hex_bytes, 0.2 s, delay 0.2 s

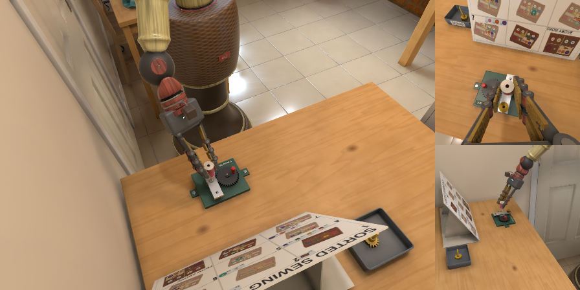R -79 610 396, 34 81 -48, -79 -3 -62, 27. Camera 714, -7 79 60, 100 9 0

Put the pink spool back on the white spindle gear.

7E67FC829800800800D49
